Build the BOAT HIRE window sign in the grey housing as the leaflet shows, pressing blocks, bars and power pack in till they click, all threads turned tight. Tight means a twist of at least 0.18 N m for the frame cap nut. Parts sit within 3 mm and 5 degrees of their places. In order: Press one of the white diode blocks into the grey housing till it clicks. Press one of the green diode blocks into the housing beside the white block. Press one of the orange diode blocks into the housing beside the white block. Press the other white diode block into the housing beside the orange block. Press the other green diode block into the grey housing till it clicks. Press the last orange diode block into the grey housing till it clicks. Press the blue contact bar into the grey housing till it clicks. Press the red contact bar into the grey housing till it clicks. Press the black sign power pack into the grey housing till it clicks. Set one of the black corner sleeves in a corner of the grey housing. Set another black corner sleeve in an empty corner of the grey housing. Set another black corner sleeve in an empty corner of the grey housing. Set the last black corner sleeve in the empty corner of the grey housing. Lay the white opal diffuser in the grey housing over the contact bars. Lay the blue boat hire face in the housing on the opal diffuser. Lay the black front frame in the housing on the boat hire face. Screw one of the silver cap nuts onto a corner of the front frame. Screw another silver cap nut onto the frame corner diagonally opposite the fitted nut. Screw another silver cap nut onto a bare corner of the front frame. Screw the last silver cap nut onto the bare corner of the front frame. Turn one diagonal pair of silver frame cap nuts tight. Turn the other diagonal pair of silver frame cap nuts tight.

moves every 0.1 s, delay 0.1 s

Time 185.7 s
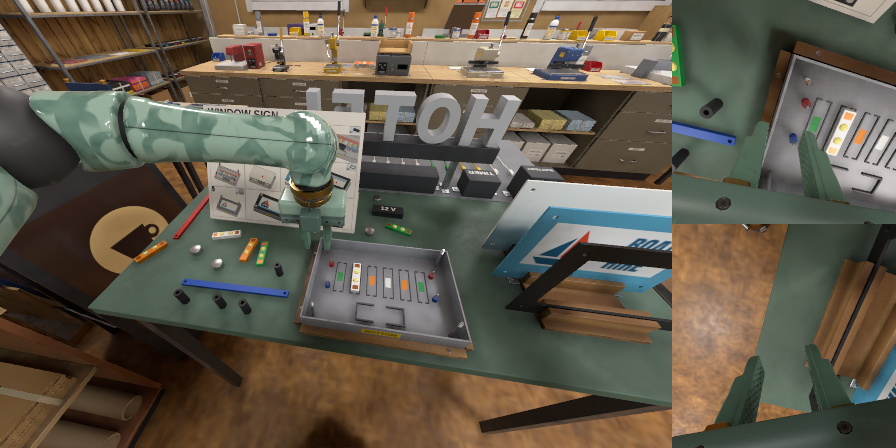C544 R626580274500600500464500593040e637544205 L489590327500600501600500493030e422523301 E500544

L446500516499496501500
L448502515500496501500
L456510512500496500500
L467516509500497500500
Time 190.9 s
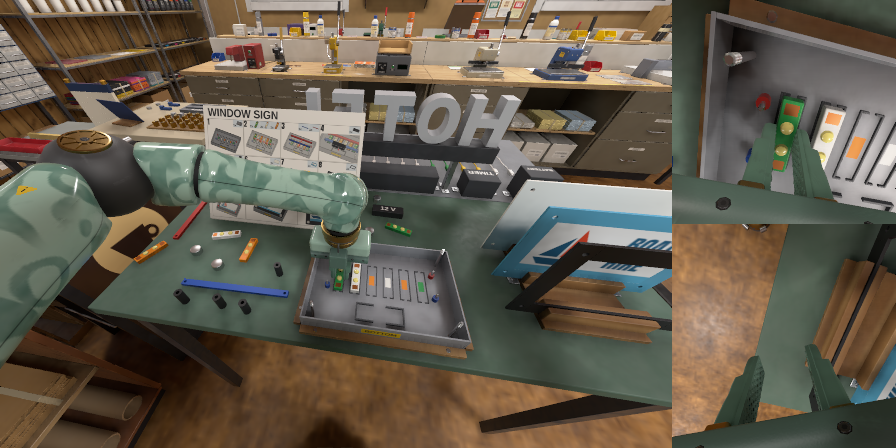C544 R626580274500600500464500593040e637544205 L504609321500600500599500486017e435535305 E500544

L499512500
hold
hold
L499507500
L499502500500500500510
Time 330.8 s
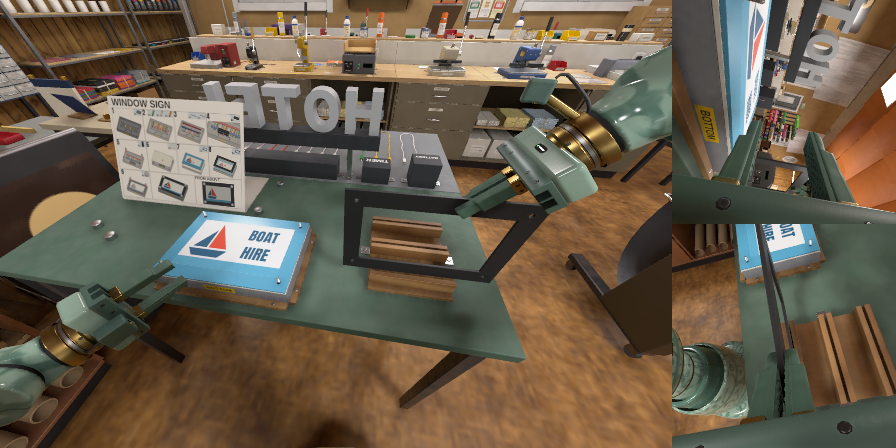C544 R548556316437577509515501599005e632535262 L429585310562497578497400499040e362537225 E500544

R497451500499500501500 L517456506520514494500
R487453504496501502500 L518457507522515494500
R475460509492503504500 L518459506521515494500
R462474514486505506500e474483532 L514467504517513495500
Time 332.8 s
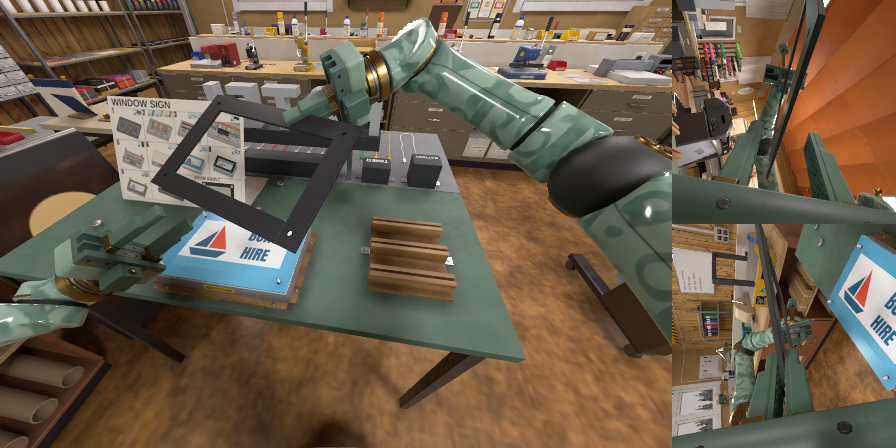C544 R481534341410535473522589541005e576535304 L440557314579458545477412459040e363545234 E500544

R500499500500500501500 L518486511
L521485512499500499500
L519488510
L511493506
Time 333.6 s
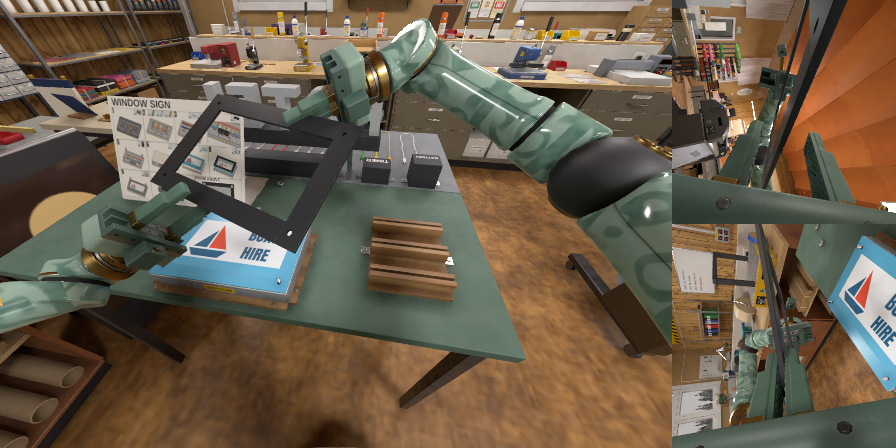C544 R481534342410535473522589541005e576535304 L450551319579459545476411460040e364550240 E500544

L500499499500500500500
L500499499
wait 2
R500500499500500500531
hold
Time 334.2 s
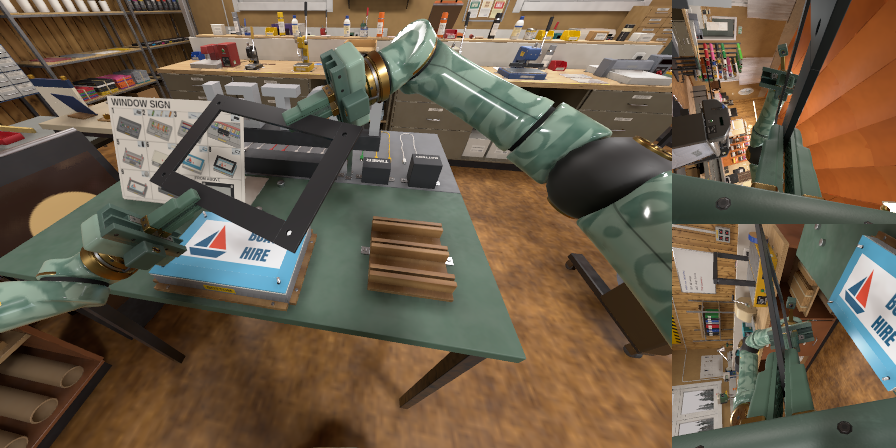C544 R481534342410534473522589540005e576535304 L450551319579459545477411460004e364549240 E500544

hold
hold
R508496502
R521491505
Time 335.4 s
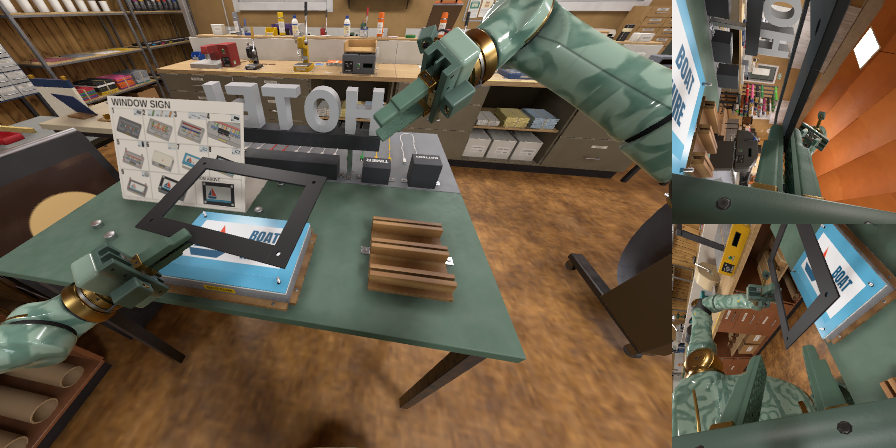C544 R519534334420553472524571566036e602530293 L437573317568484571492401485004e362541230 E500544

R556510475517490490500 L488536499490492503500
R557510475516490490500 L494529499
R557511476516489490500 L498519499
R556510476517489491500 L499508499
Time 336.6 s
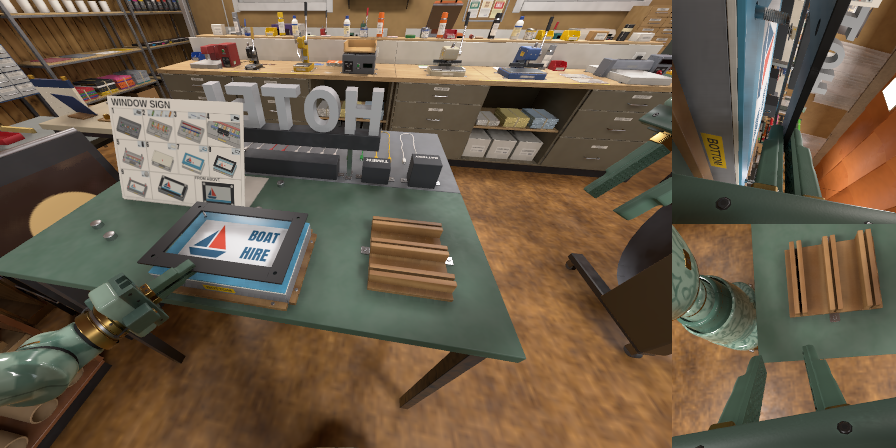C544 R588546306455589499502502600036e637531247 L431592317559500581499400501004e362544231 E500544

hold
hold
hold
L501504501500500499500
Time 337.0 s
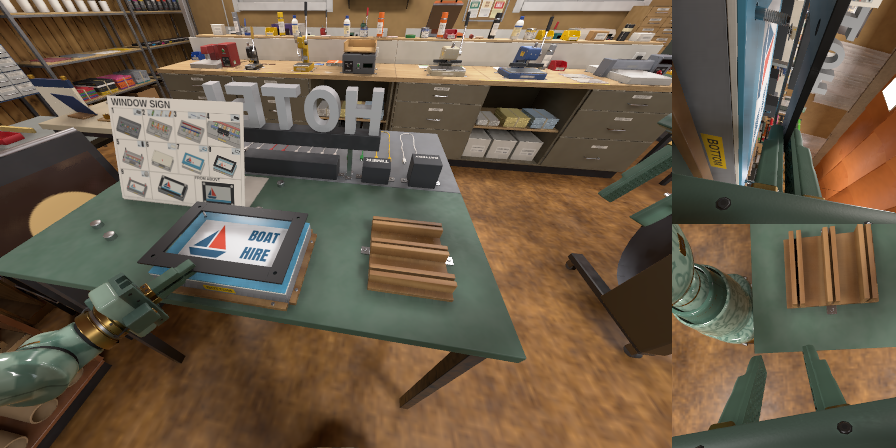C544 R591547305456590500500500600036e637532245 L431592317559500581499400501004e363544230 E500544

L501509501499500499500
L500509500
L500507500
R500499499 L500504500
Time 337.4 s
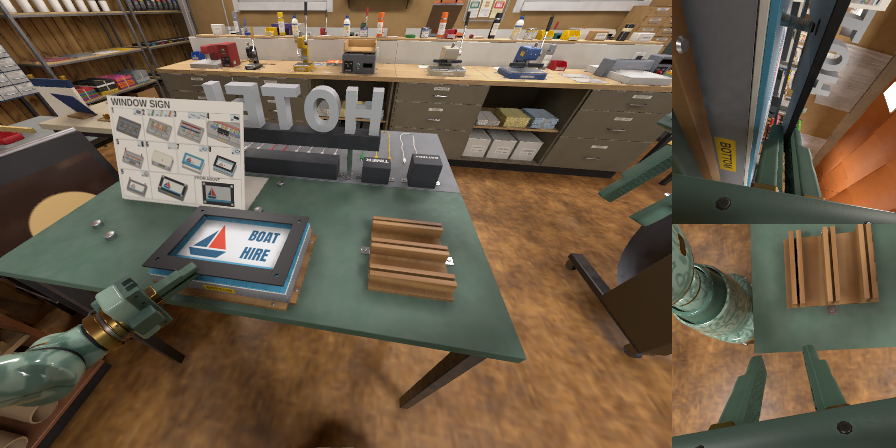C544 R591547305456590500500500600036e637532245 L431595317559501581498400502004e363546232 E500544

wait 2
L500499499
hold
L500499500500500500500
L500499500499500500500
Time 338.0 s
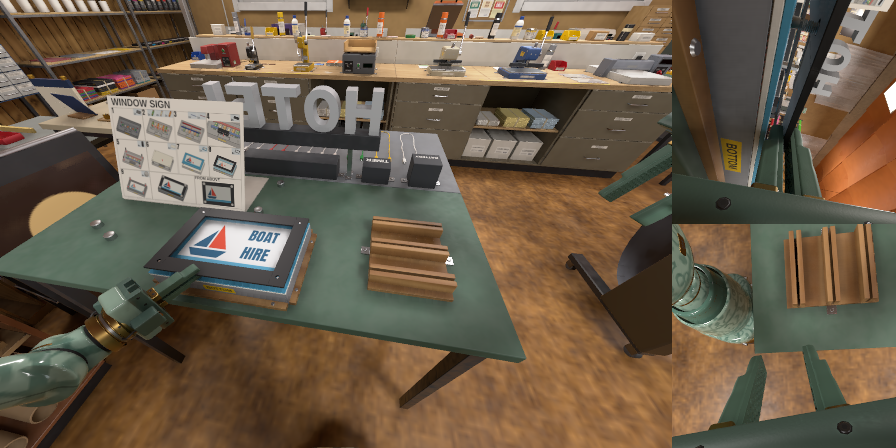C544 R591547305456590500500500600036e637532245 L431596317559501581498400502004e363547232 E500544

L500499499498500500500
L500499499498500500510
L500499500499500500506
hold
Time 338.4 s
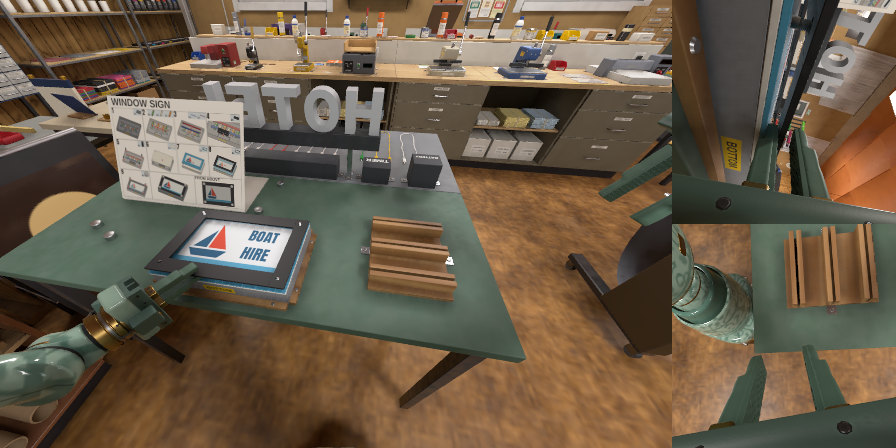C544 R591547305456590500500500600036e637532245 L431596317559504580499400506014e363546232 E500544

hold
L500499498
L497499491
L493499484
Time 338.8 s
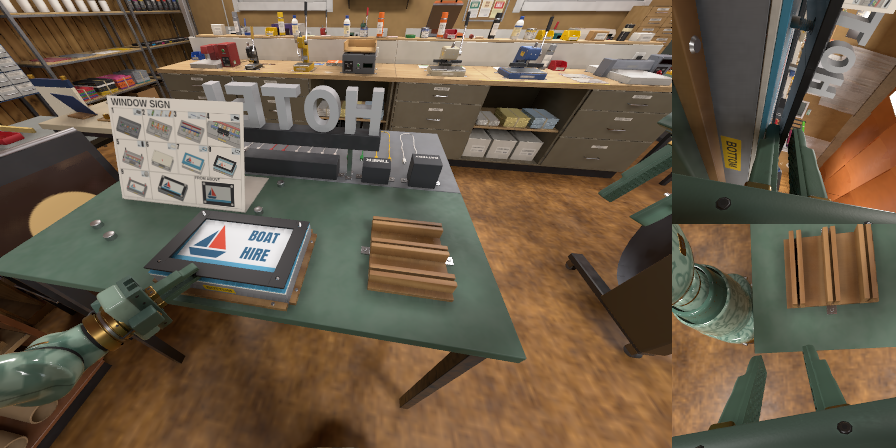C544 R591547305456590500500500600036e637532245 L431596317559504580499400506010e363545231 E500544

L492499482
L493499484
L496500490
hold
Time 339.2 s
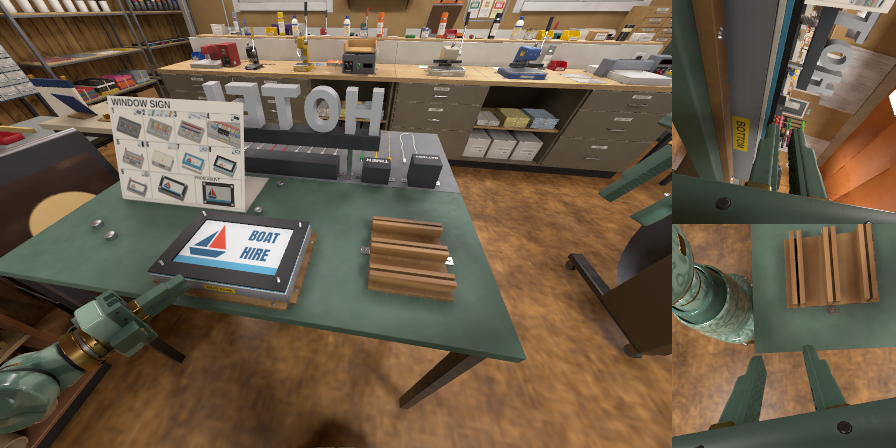C544 R591547305456590500500500600036e637532245 L427596310559504581499400506010e362541228 E500544

hold
hold
L500489500
L500479500e500487489
L501474499
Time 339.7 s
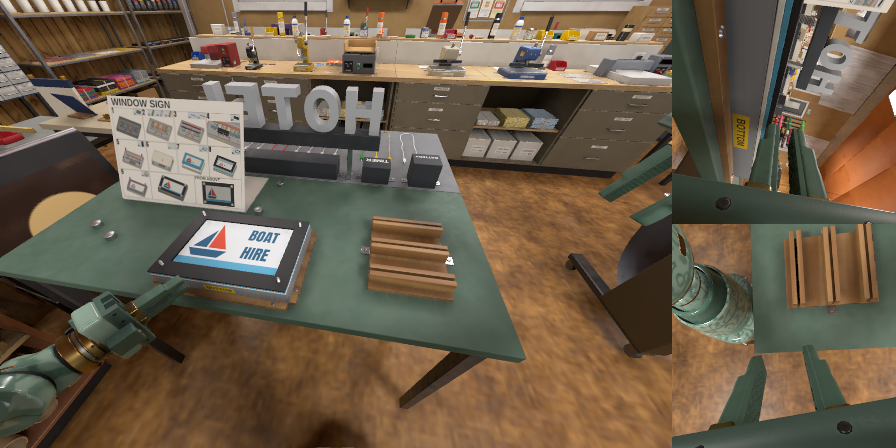C544 R591547305456590500500500600036e637532245 L427595310559504581499400505010e362539227 E500544

L500474499
L500477500
L500480500
L500488500
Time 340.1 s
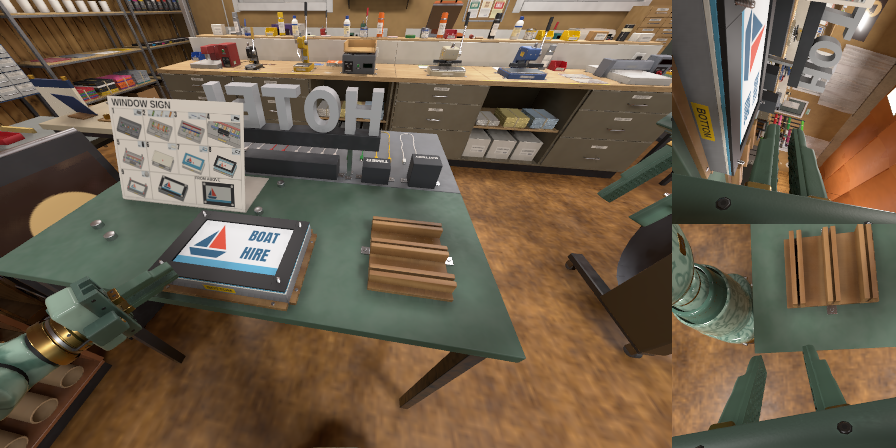C544 R591547305456590500500500600036e637532245 L427584310559504581499400506010e363532222 E500544

L500495500
hold
hold
hold
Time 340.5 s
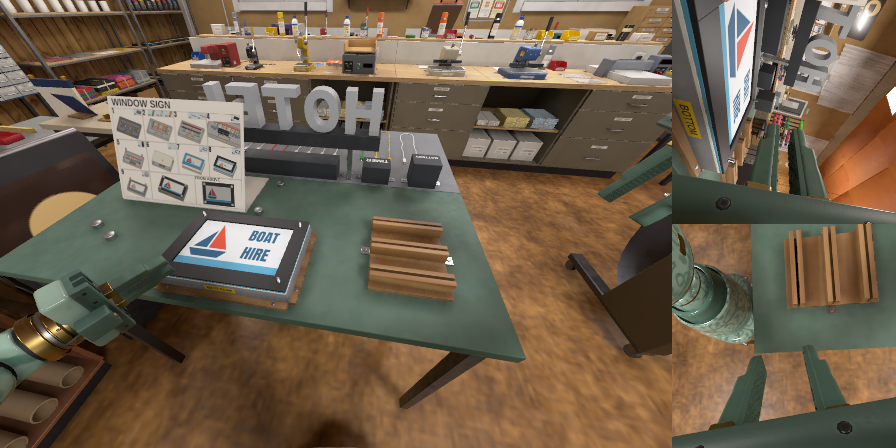C544 R591547305456590500500500600036e637532245 L427581310559504581499400505010e363530221 E500544

B503503499
B509509499
B515515498
B521521497
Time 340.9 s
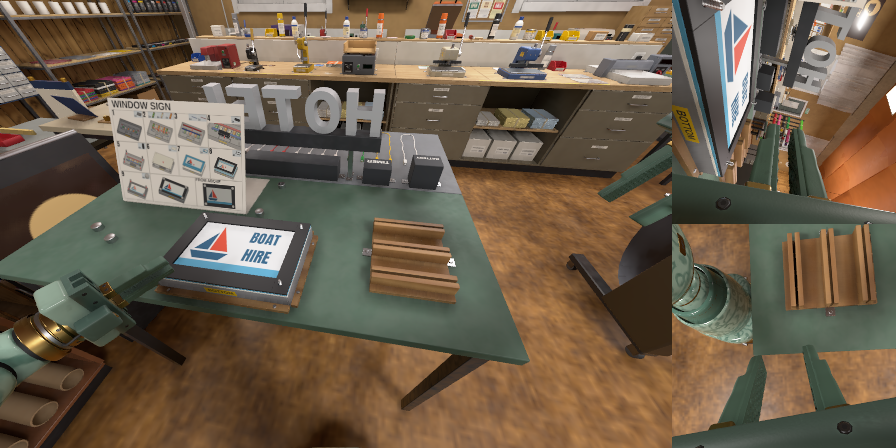C544 R591547305456590500500500600036e638532245 L427581310559503581499400505010e364530220 E500544

B524524496
B526526496
B527527496
B527526496
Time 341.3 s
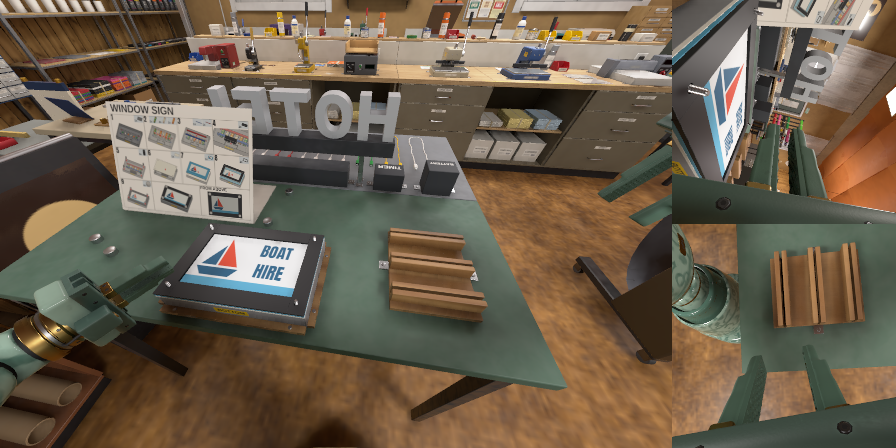C544 R591547305456590500500500600036e639532244 L427581310559503581499400505010e365530219 E500544

B524524496
B519520497
B514514497
B508508498
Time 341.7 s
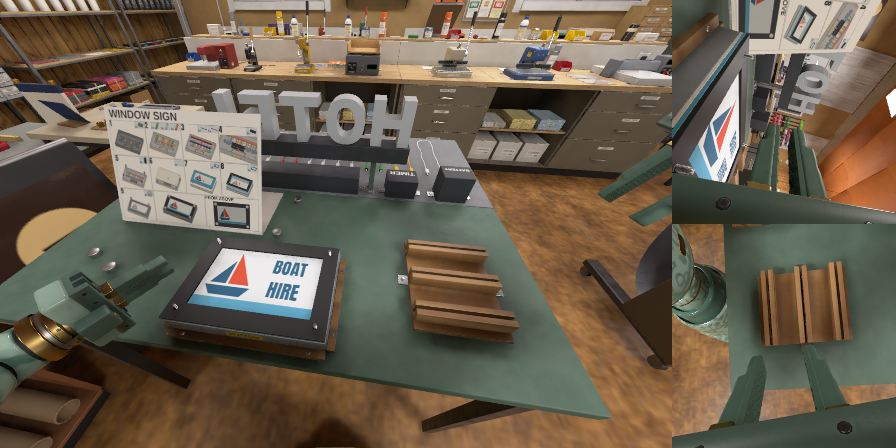C544 R591547305456590500500500600036e638532244 L427581310559503580498400505010e364530220 E500544

hold
hold
hold
hold
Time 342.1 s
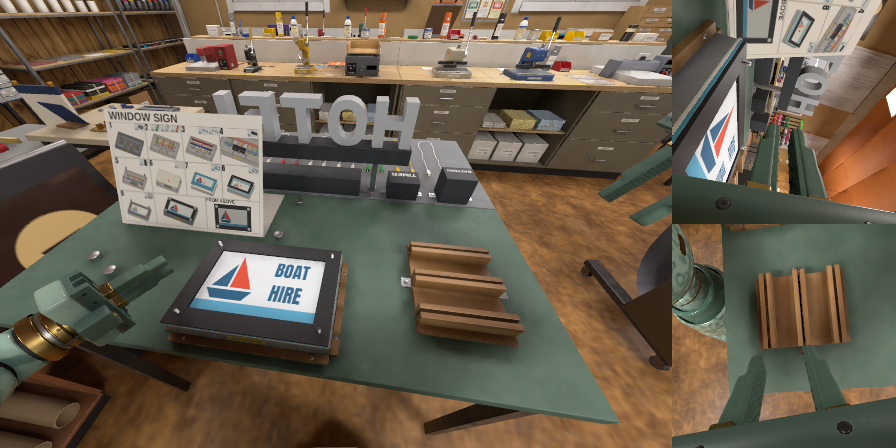C544 R591547305456590500500500600036e637532245 L427581310559503580499400505010e363530221 E500544

hold
L500487500
L499476501500500501536
L493481507499499507500
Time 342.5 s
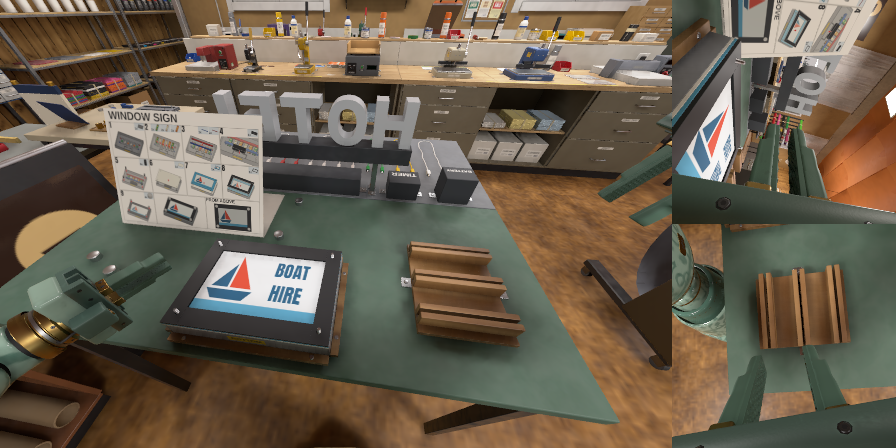C544 R591547305456590500500500600036e637532245 L427577310559504580499400505010e364529220 E500544

L485495515497497514500
L476515522495496521500
L470531526493496525500
L469535523491497525500
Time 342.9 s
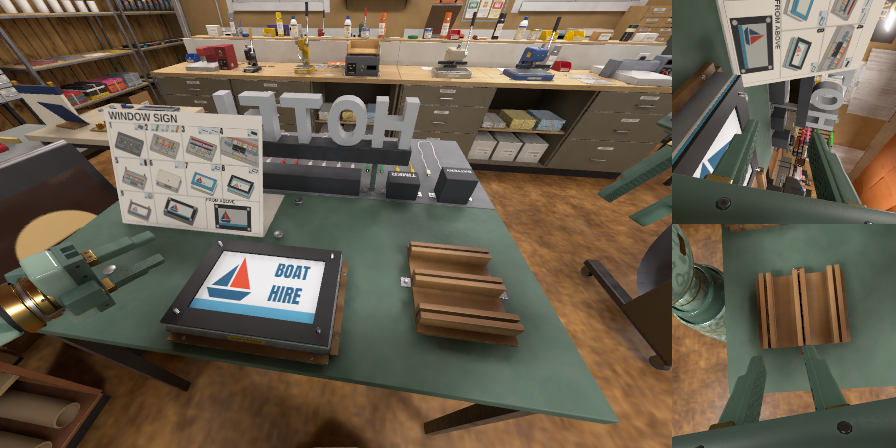C544 R591547305456590500500500600036e637532245 L420579317553522582522403512046e364525218 E500544

L470531519490498522500
L469529517490499521500e498518508
L466529515487501524500e497520509
L463528514484504526500e498515516
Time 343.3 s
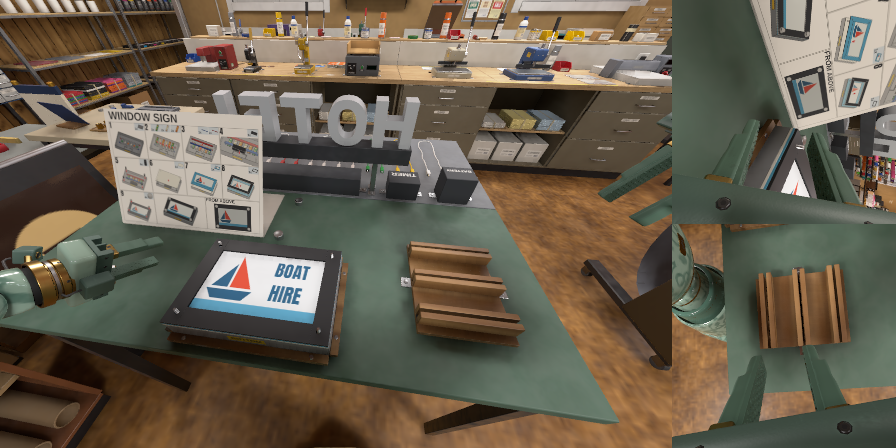C544 R591547305456590500500500600036e637532245 L407593326539550577552419525046e363530222 E500544

L464524509482507525500e499514520
L466519505481509523500
L468510501480511522500
L471503497480514520500
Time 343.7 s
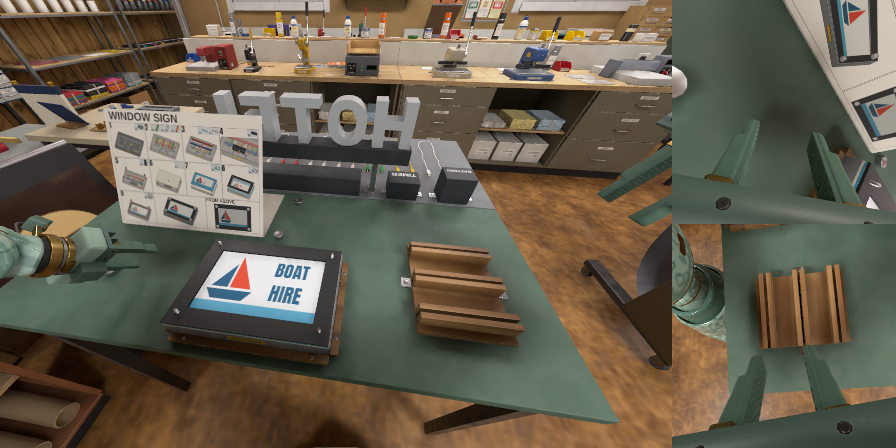C544 R591547305456590500500500600036e637532245 L393602330525579556580451534046e362538229 E500544

L473494494480517518500
L475487492480519517500
L476480491481521515500
L477475490482522514500
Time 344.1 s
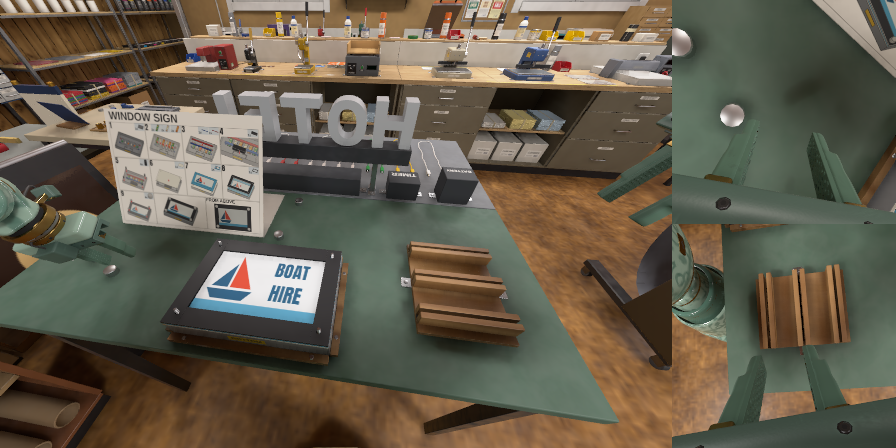C544 R591547305456590500500500600036e637532245 L382599327513596525596482519046e364545240 E500544

L477474490483523513500
L480483492485521511500
L487505495491512507500
L494524498497504503500
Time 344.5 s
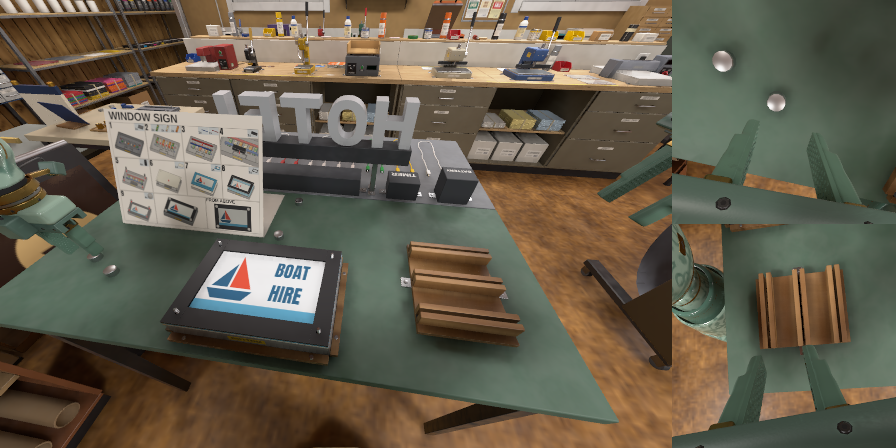C544 R591547305456590500500500600036e637532245 L374591324502600501599499489046e366548250 E500544

L498529499
L499523499
L500511499
hold
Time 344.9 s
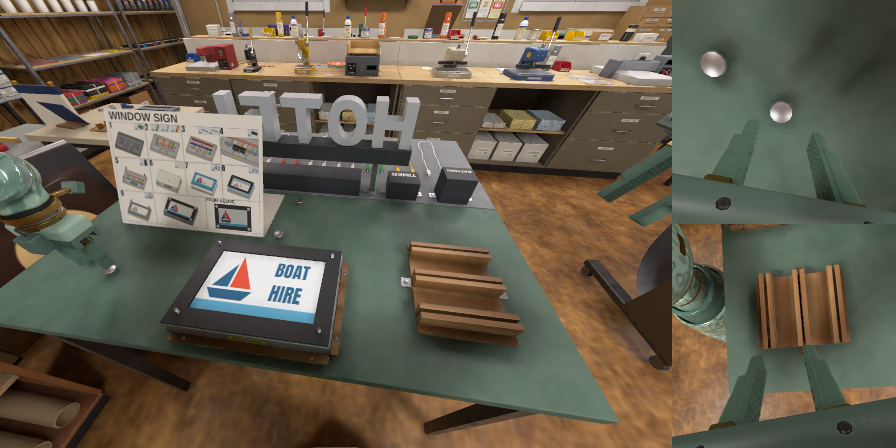C544 R591547305456590500500500600036e637532245 L373602323500600500599500487046e367551251 E500544

hold
L500500500
L499503501
L498512504
L497520506
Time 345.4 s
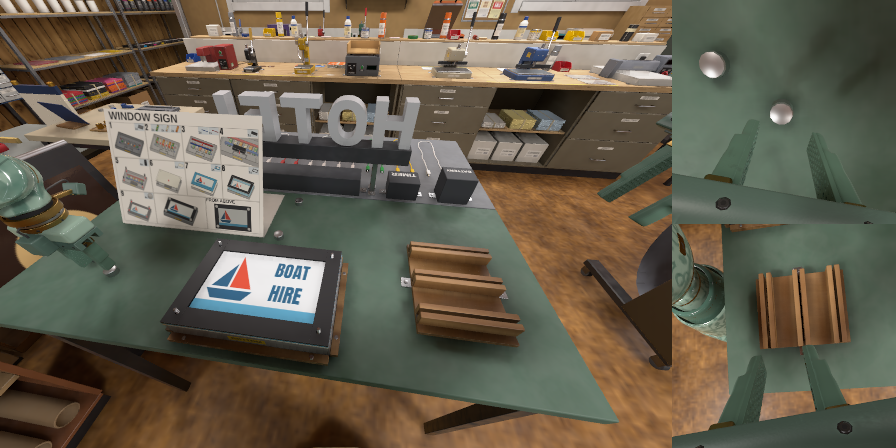C544 R591547305456590500500500600036e637532245 L373602324500600500599500487046e367551251 E500544

L498522504
L499518502
L500510500
hold
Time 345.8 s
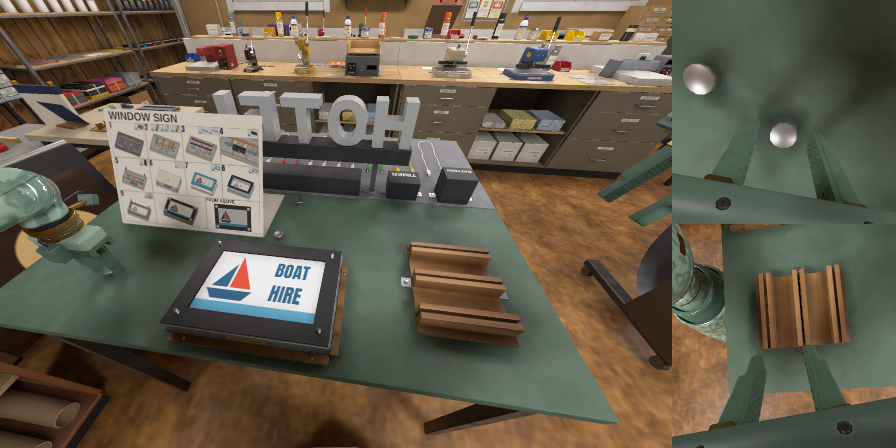C544 R591547305456590500500500600036e637532245 L372611326500600500599500488046e368555252 E500544

hold
L500499499500501500460
L500499499500501500460
L500499500500500500460
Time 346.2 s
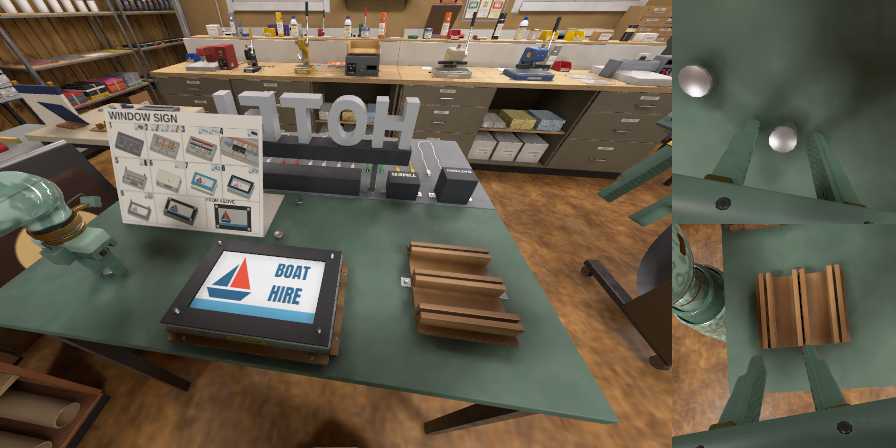C544 R591547305456590500500500600036e637532245 L372612325500600500599500487044e368555252 E500544

L500500500500499500490
L500500500500500500490
L500500499500500500490
hold
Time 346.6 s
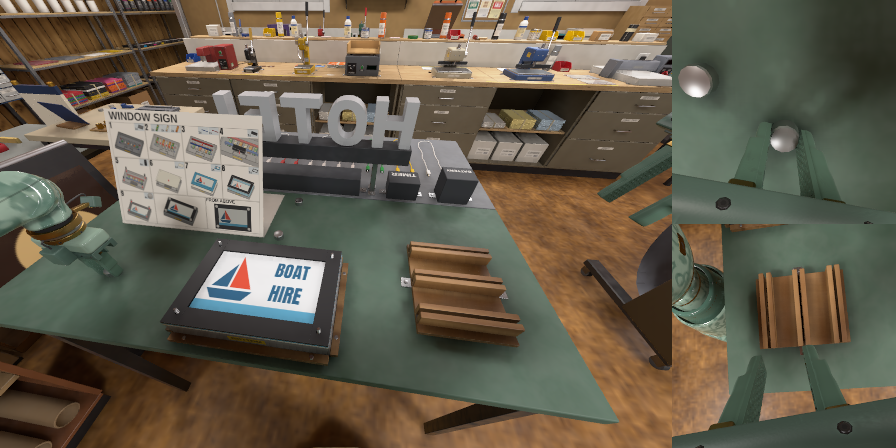C544 R591547305456590500500500600036e637532245 L372612326500600500599500487025e368555252 E500544

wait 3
L500485500
L501469500
L503455501
L508451502500499500500
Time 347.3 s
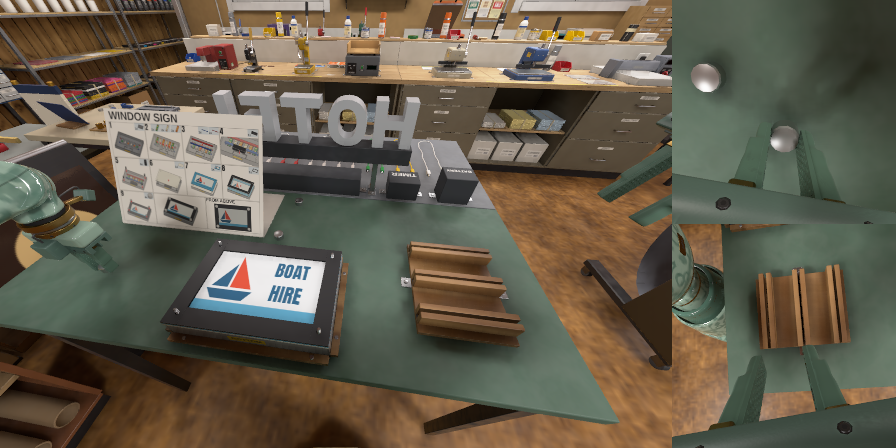C544 R591547305456590500500500600036e637532245 L372605326500600500599500487025e368553252 E500544

L524461507500494500500
L540475512500489500500
L551488515500487500500
L555496516500486499500
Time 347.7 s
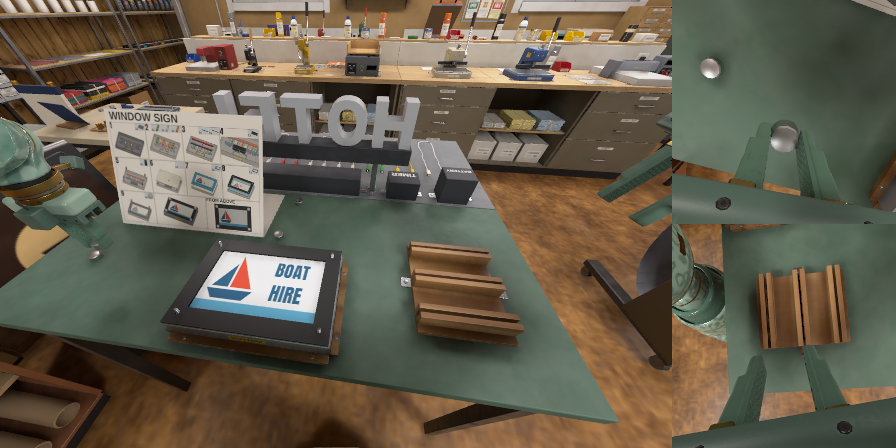C544 R591547305456590500500500600036e637532245 L382589328500600500600500496025e369549258 E500544

L556500516501486499500
L556501516501486499500
L556500516501486499500
L555500516500486499500
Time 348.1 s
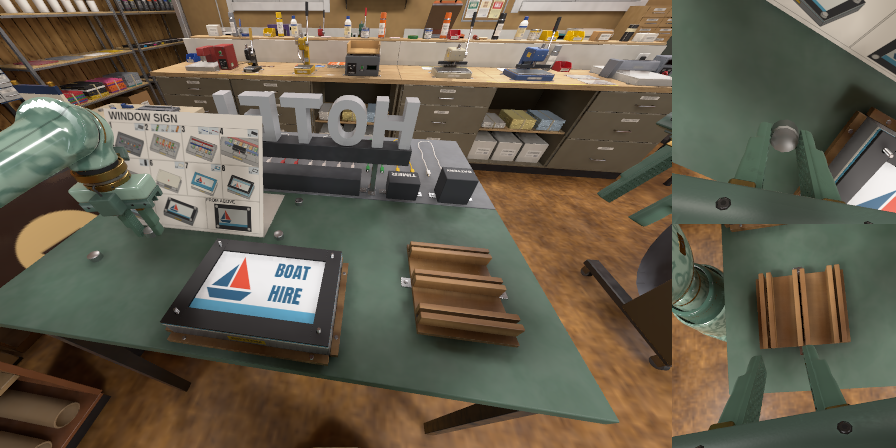C544 R591547305456590500500500600036e637532245 L406588335499600500599501516025e376550270 E500544

L550501514500486499500
L542504511501488499500
L530509508501492499500
L518513505
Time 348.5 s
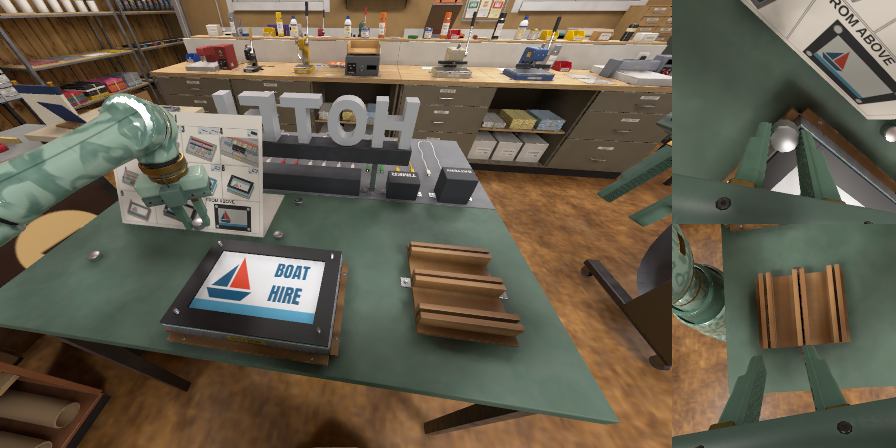C544 R591547305456590500500500600036e637532245 L427589341500600500593500536025e386549282 E500544

L508509502
L502503500
hold
hold
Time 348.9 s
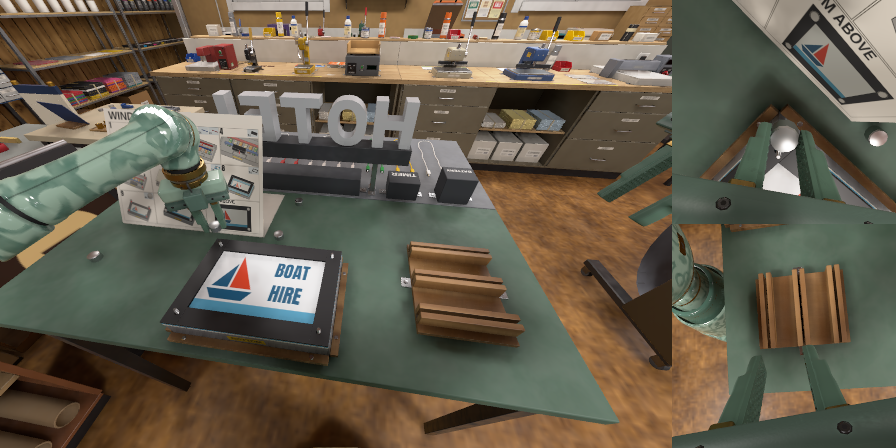C544 R591547305456590500500500600036e637532245 L432592343500600500592500538025e389551285 E500544

hold
hold
hold
L505500489
L510501480500500501500
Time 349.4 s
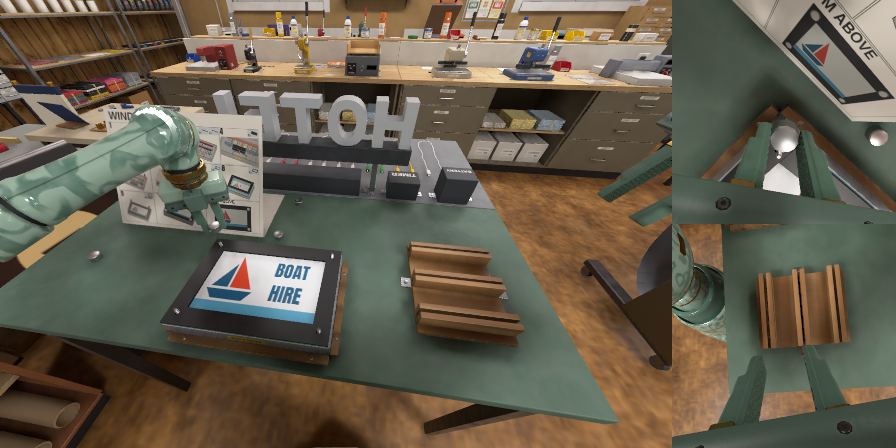C544 R591547305456590500500500600036e637532245 L433592342500600500592500539025e389551285 E500544

L510503481
L506505488
L503507494
L501507498
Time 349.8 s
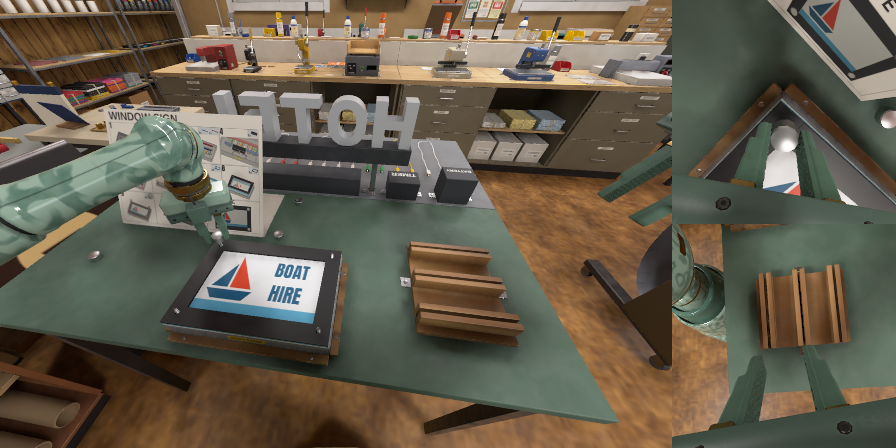C544 R591547305456590500500500600036e637532245 L436594335499600500592501538025e387551283 E500544

L500504499
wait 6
L500503500
L501502499
hold
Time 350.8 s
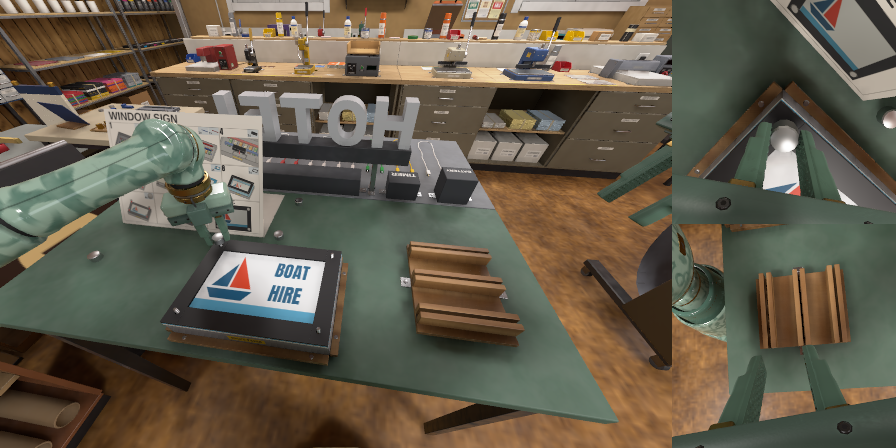C544 R591547305456590500500500600036e637532245 L436595335499600500592501539025e387551283 E500544

L500502499
L499502498
L499502499
L498502500
L499501500
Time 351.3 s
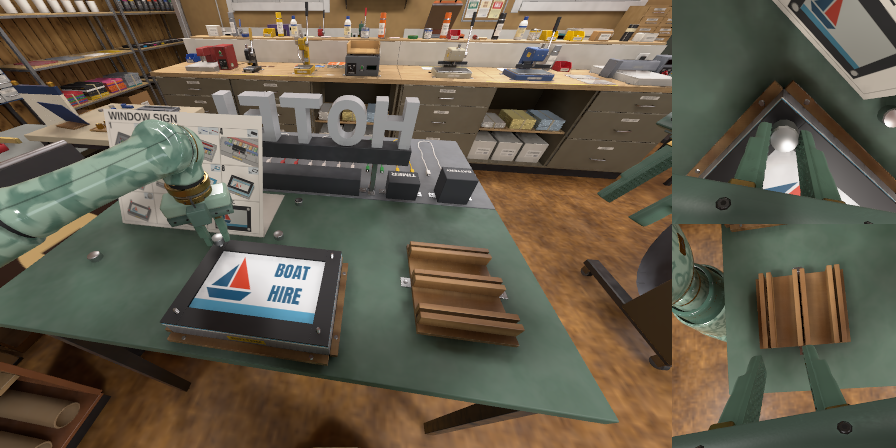C544 R591547305456590500500500600036e637532245 L436595335500600500592501538025e386551282 E500544

L500501500
L500501500
L500501500
L500501500
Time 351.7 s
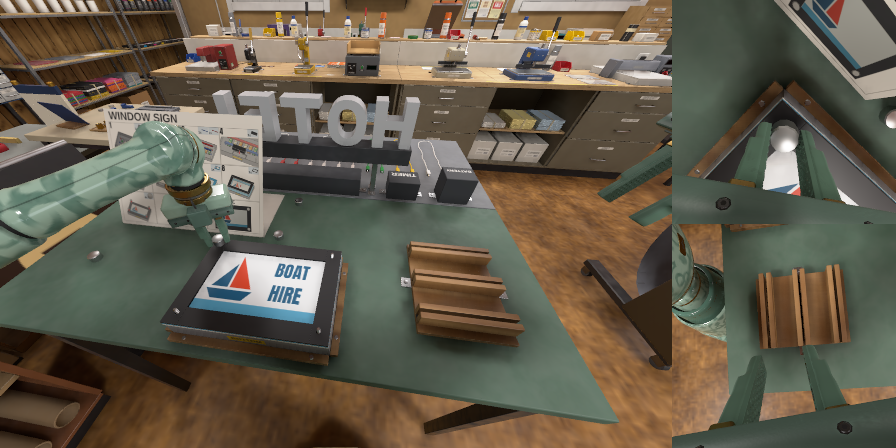C544 R591547305456590500500500600036e637532245 L436596335499600500592501538025e386552282 E500544

L500502500
L500503500
L500502500
L500502500500500499500
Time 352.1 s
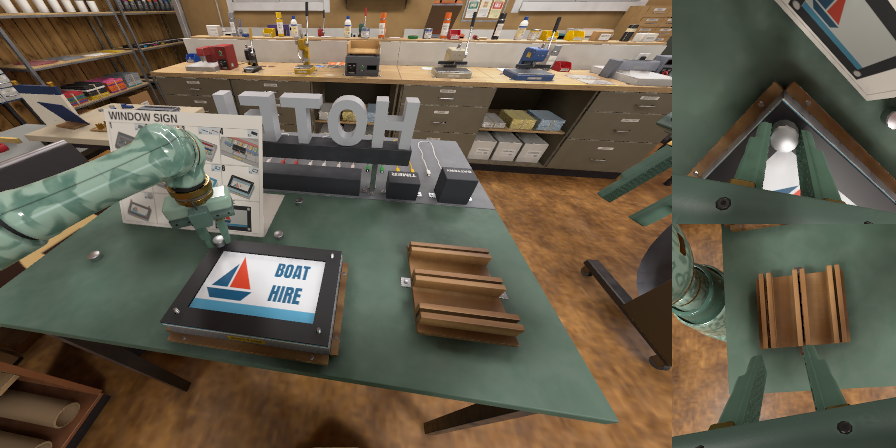C544 R591547305456590500500500600036e637532245 L436597335499600500592501538025e386552282 E500544

L500502500
L500503499
L500504499500500500500
L500503499
L500503499499500500500
L499502499
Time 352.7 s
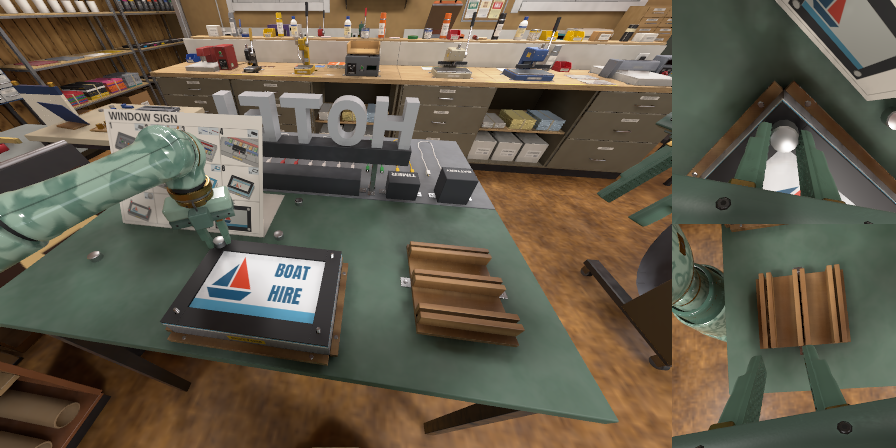C544 R591547305456590500500500600036e637532245 L436597335500600500592500539025e386552282 E500544

hold
hold
L500500500500500500500
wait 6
L500500500500511500500
L499501500500534500500
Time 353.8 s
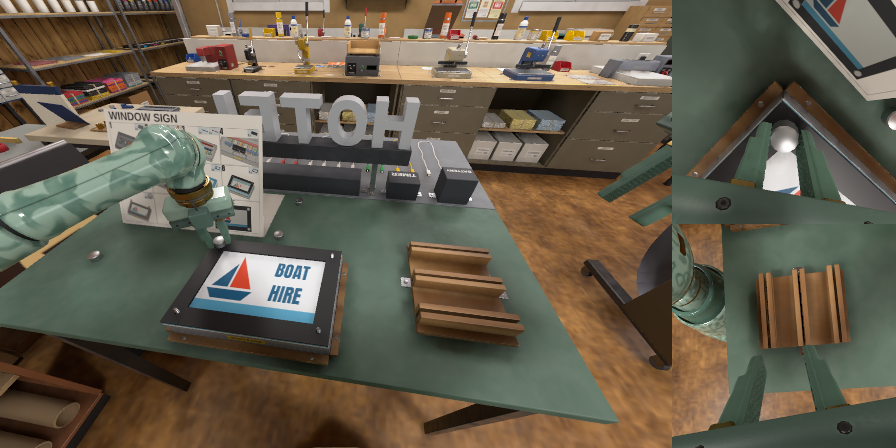C544 R591547305456590500500500600036e637532245 L436597335500600499592500539025e386552282 E500544

L499502500499552500500
L500502500499558500500e504515500
L500502500499558500500
L500502500499558500500
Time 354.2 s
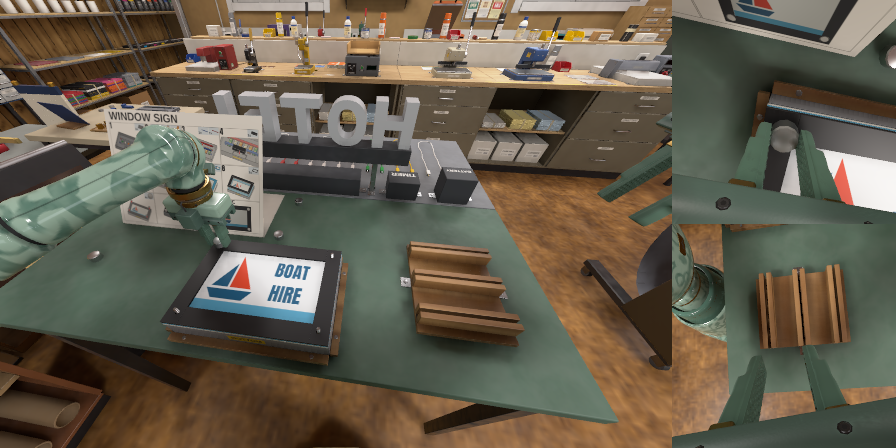C544 R591547305456590500500500600036e637532245 L436597335500600499596500473025e387556282 E500544

L500502500499559500500e506517500
L500502500499559500500
L501502499499559500500
L501502499499559500500
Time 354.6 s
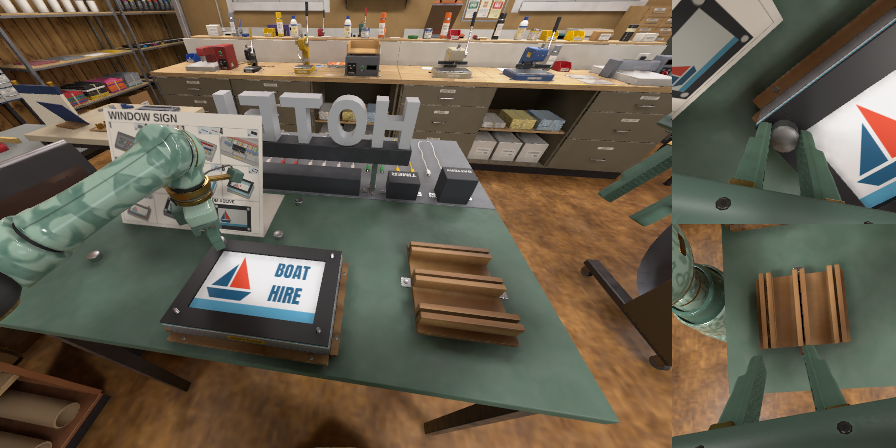C544 R591547305456590500500500600036e637532245 L436597335500600499541499409025e389562282 E500544

L501502499499559500500e503505500
L501502498499559500500e499499499
L501502498498559500500e500500500
L501502498498559500500e501501500
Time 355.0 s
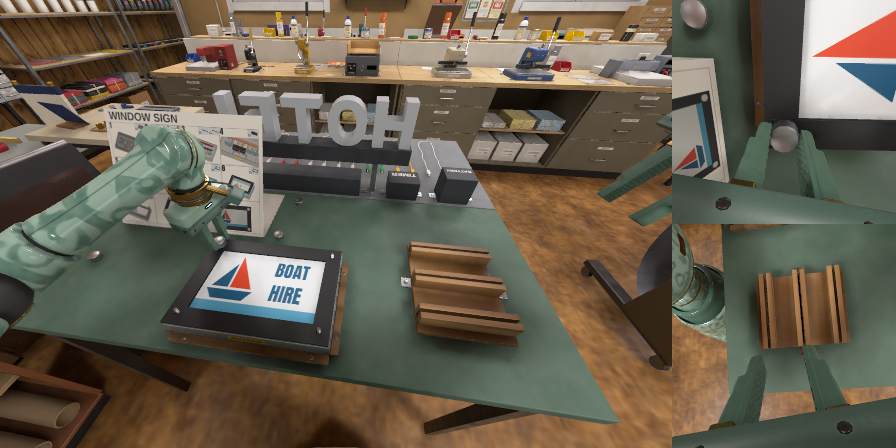C544 R591547305456590500500500600036e637532245 L436597335500600500456500410025e390564282 E500544

L501502498498559500500e500500500
L500502497498559501500e500500500
L500502497498559501500e500500500
L500502497498559501500e500500500
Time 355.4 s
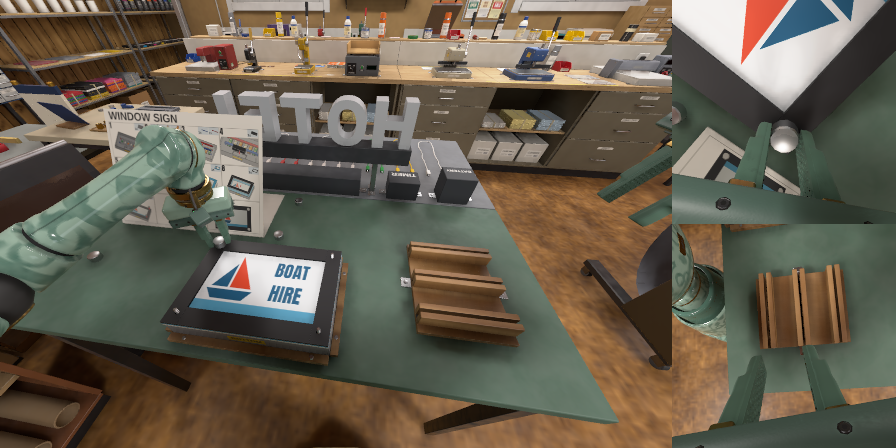C544 R591547305456590500500500600036e637532245 L436597335500600500403500477025e390565282 E500544

L500502497499559501500e500502500
L499502497499559501500e500501500
L499502498498559501500e500500500
L499502498498559501500
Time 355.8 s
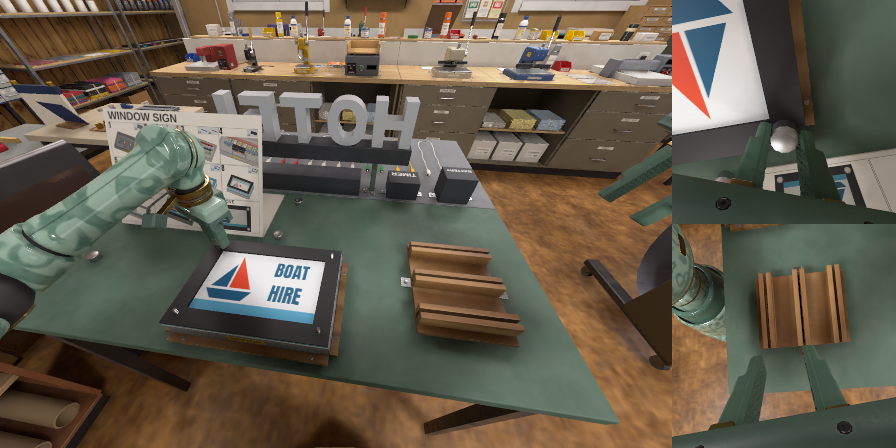C544 R591547305456590500500500600036e637532245 L436597335500600500420500561025e390565282 E500544

L498502498499559501500
L498502498499559500500
L498502499499549501513
L498502499499529501500e507510500
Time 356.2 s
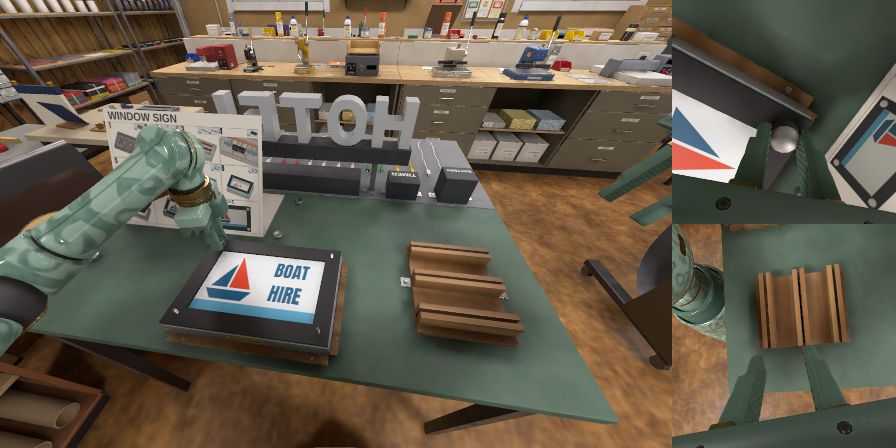C544 R591547305456590500500500600036e637532245 L436597335500600500496500600025e392569282 E500544

L499502499499512500500
L500500500500504500500
L500499500
hold
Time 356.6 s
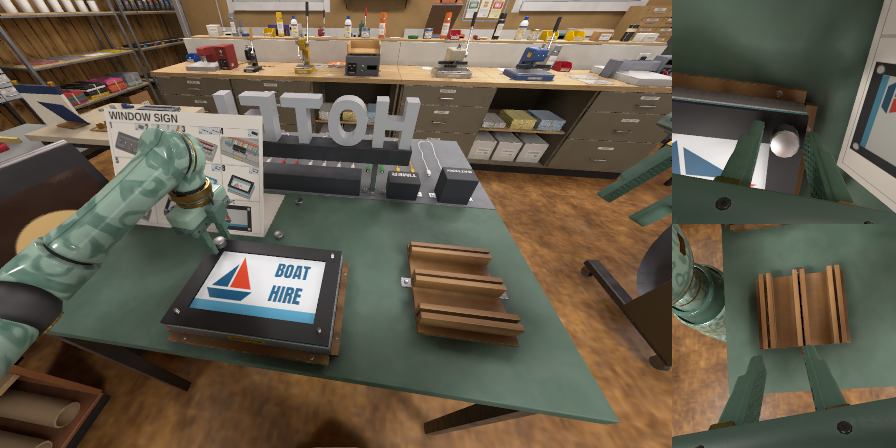C544 R591547305456590500500500600036e637532245 L436598335500600500524500597038e394572282 E500544

hold
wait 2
L504489494500499500508
L508479488500494500500
L512481481500479500500
